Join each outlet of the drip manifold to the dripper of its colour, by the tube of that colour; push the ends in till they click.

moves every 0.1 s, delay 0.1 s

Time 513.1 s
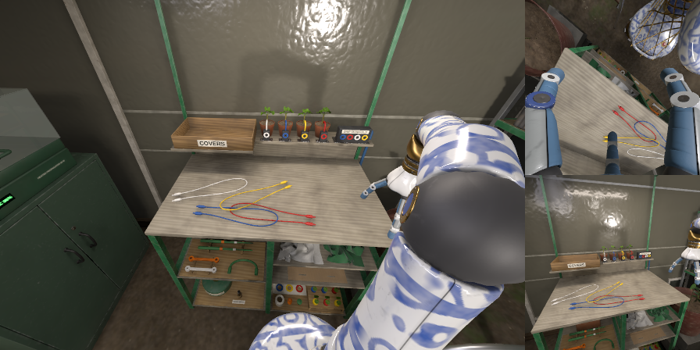C539 R591612345500600500401500490142t500418647i571541647m429541647e545541277

hold
R500498500
R500492500e500492500
R500484500e500483500
R500478500e500478500
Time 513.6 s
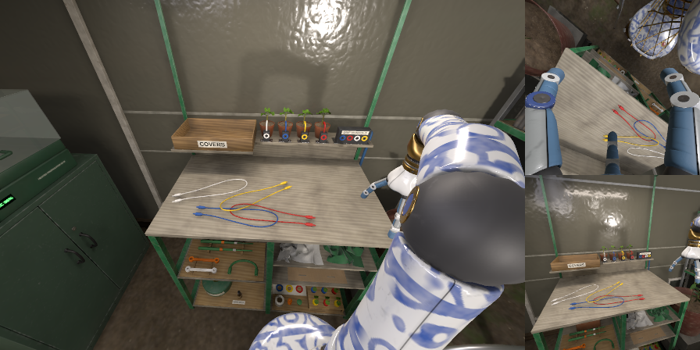C539 R591612345500600500401500490142t500418647i571541647m429541647e545541277

R500474500e500479500
R500474500e500480500
R500478500e500480500
R500481500e500480500
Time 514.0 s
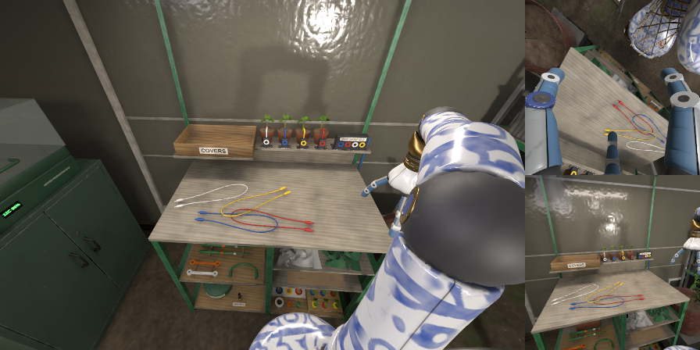C539 R591610345500600500401500490142t500418647i571541647m429541647e545541277

R500481500e500480500
R500481500e500480500
R500481500e500480500
R500482500e500480500
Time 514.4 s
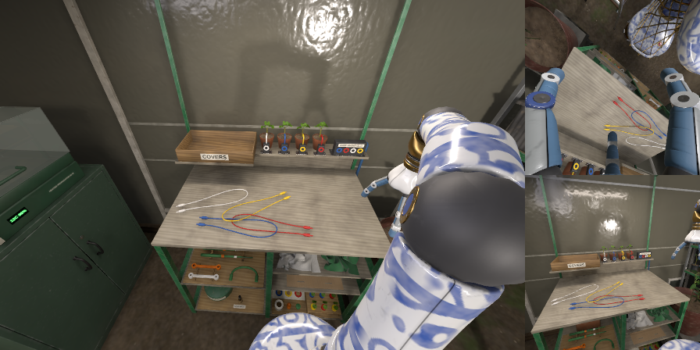C539 R591610345500600500401500490142t500418647i571541647m429541647e545541277

R500485500e500479500
R500492500e500487500
hold
hold
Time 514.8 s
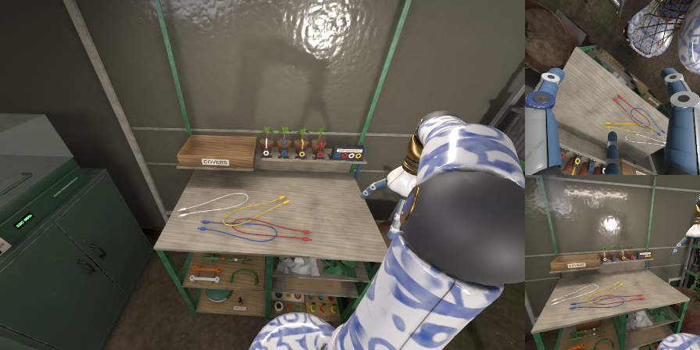C539 R591612345500600500401500490142t500418647i571541647m429541647e545541277

hold
hold
hold
B503501498
B510503494
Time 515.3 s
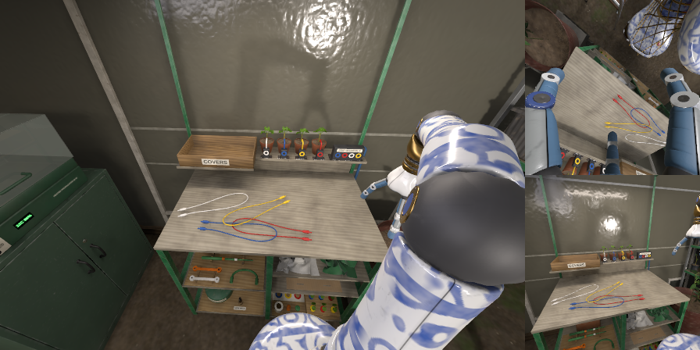C539 R591612345500600500401500490142t500418647i571541647m429541647e545541278

B518506489
B526509485
B533512481
B538513478
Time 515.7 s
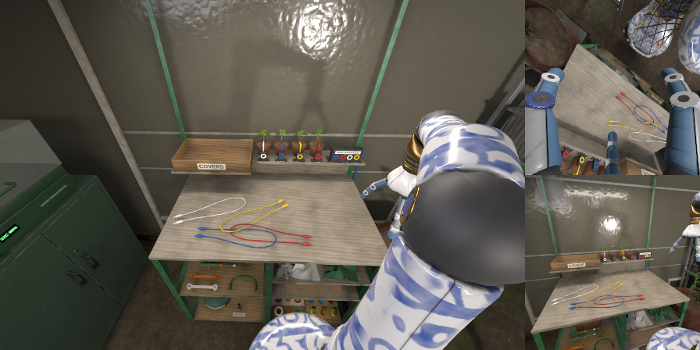C539 R591612345500600500401500490142t500418647i571541647m429541647e545541278

B541513476
B542513476
B541514477
B537513479
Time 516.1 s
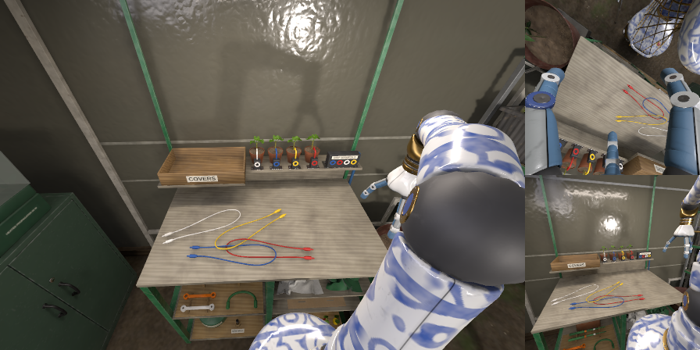C539 R591612345500600500401500490142t500418647i571541647m429541647e545541277

B532511481
B526508484
B518506489
B509503495
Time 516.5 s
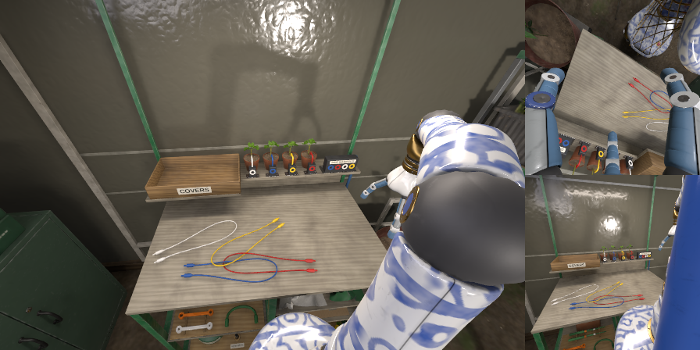C539 R591612345500600500401500490142t500418647i571541647m429541647e546541277

B506501499
B511500501
B521500500
B527500500
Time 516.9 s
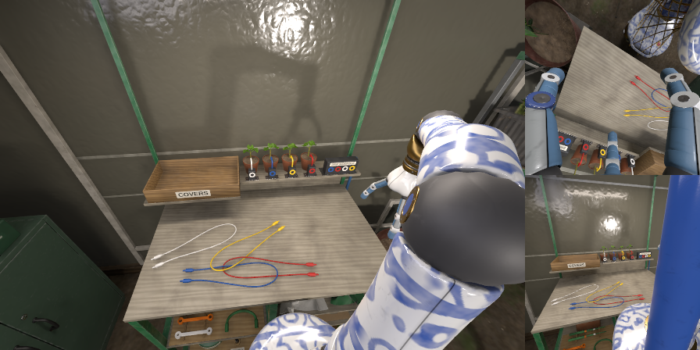C539 R591612345500600501401500490142t500418647i571541647m429541647e545541278

B525500500
B517500500
hold
hold
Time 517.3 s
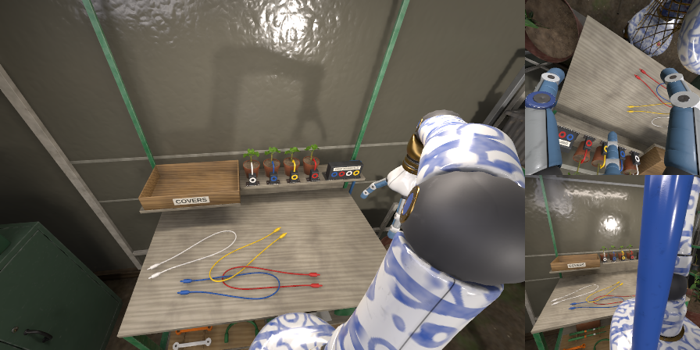C539 R591612345500600500401500490142t500418647i571541647m429541647e545541277

hold
hold
hold
hold
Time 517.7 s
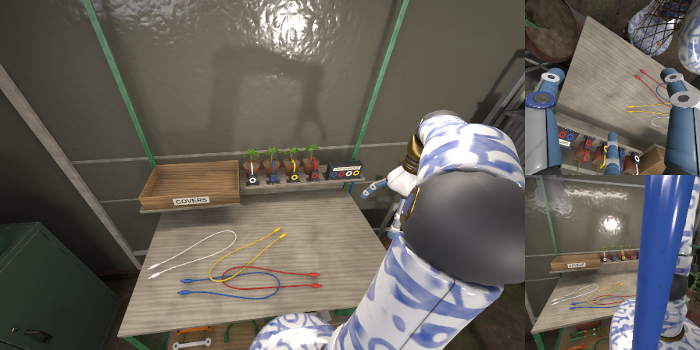C539 R591612345500600500401500490142t500418647i571541647m429541647e545541277

hold
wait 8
R494500503t500501500i499500500m501500500
R486500507500501500500t500507500i494497500m506497500
R478503512500506500500t500512500i490494500m510494500
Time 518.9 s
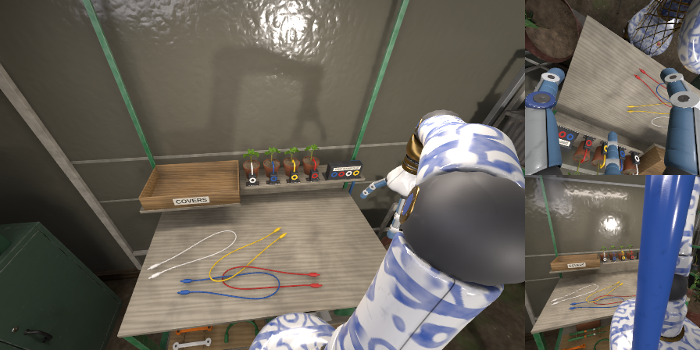C539 R589612346500600500400500490142t500419647i570541647m430541647e545541277

R471508516501512500500t500511500i491494500m509494500
R464514520502519501500t500509499i491495499m509495499
R459517523502524501500t500506500i491495500m509495500
R459519522502526501500t500505500i490495500m510495500
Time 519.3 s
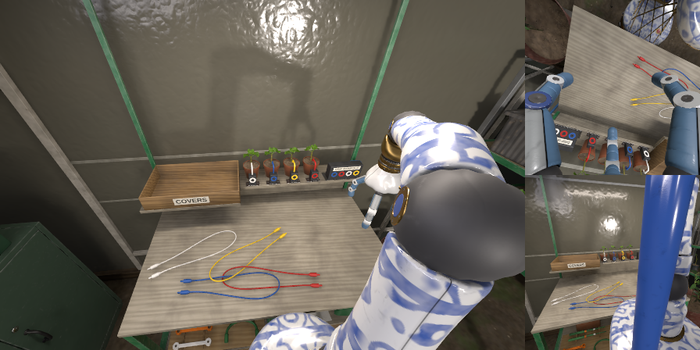C539 R575616354500600502401500513118t500433647i558533647m442533647e543541279

R460520522503527501500t500505500i490494500m510494500
R462520521503529500500t500507500i490494500m510494500
R464520520503529500500t500508500i490494500m510494500
R464521519503529500500t500508500i490494499m510494499
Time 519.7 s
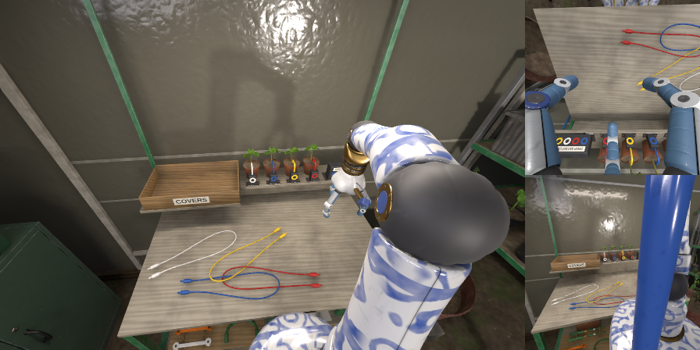C539 R558625363501600505415498552095t500440647i546527647m454527647e540542284

R465522519503530500500t500508500i490494495m510494495
R466523519503530500500t500508500i490494491m510494491
R466524519503530499500t500508500i489494487m511494487
R466525518502530499500t500511496i490494490m510494490
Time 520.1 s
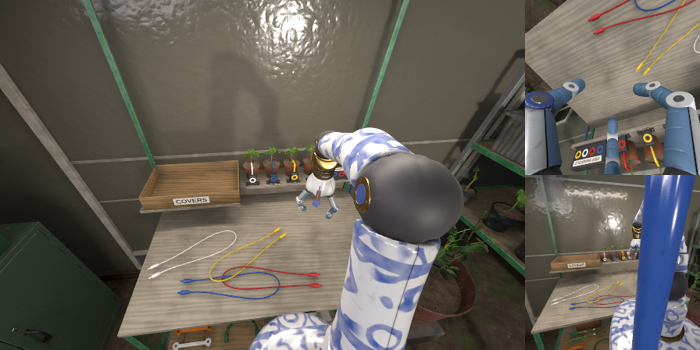C539 R542635372505600507446496584068t500450647i533519640m467519640e537544292

R467526518502530499500t500512492i497498495m503498495
R468528518503530498500t500512489i497498499m503498499
R468530518503529498500t500511490i498499500m502499500
R469533517502528499500t500509496i495497498m505497498
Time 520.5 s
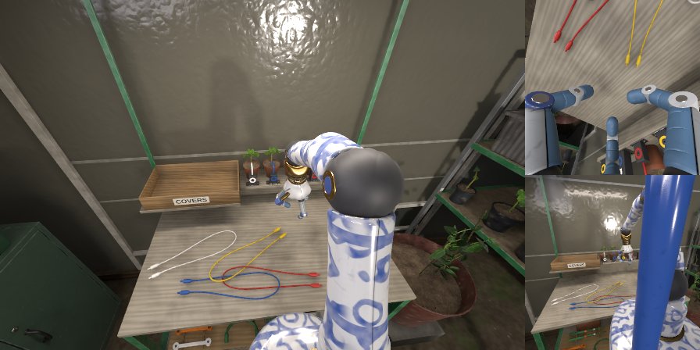C539 R528647380511599507488495599047t500465637i526515633m474515633e529551305

R470536517502527498500t500509499i485491492m515492492
R473540515502525498500t500496502i500500499m500500499
R477542513501521499500t500498498i504502502m496502502
R484539509501514499500t500499497
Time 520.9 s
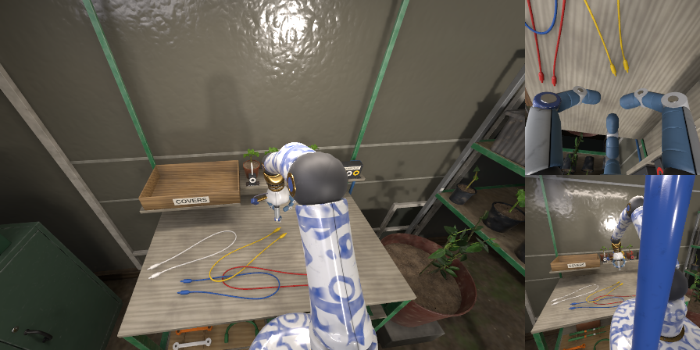C539 R516664387516599503526493596032t500470636i519511630m481511630e519562318

R490535505501508500500t500510493i494497497m506497497
R495526502501503500500t500517491i482490489m518490489
R499517501t500504498i494497497m506497497
R500508501t500493504i508505504m492505504
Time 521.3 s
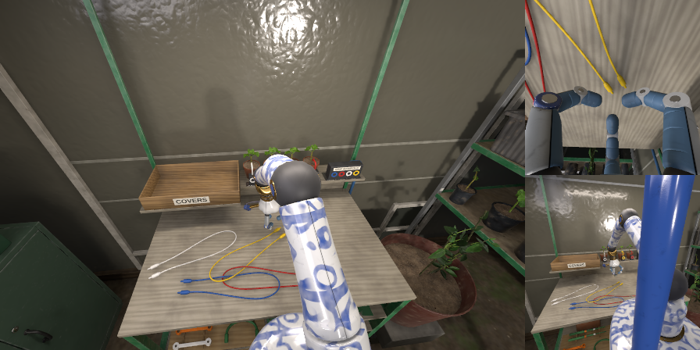C539 R512678389517599501537493593016t500482627i513507626m487507626e515569323

R500502500m487507507
hold
hold
hold
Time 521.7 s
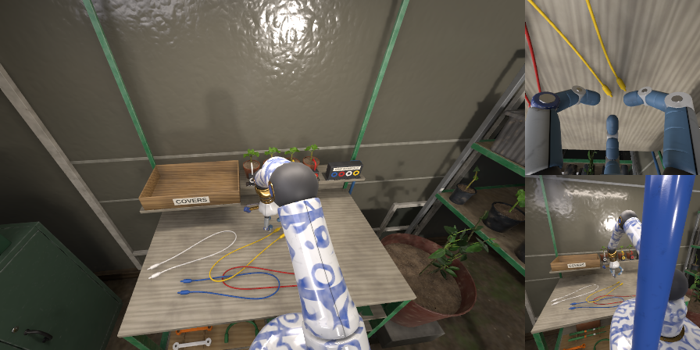C539 R512679389517599502536492593039t500472633i524514632m476513632e515570323

hold
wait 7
R501515501t500507500i496498500m504498500
R503530502
R504537502500501500500t500506500i496497500m504498500
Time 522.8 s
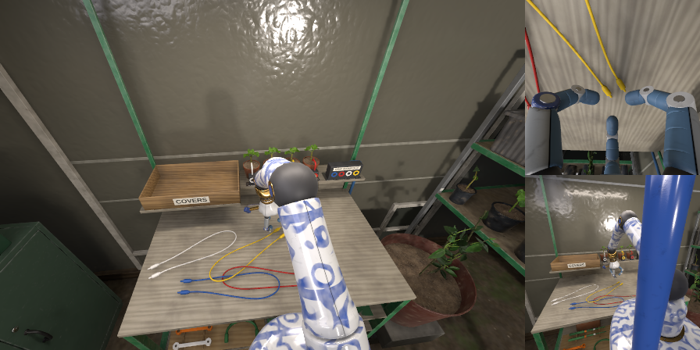C539 R512684390517599502536492593035t500475633i522513632m477513632e514573326

R503536502t500503499i496497500m504498500
R501530501t500502500i496497500m504498500
R501523500t500502500i496498500m504498500
R501515500t500503500i496498500m504498500
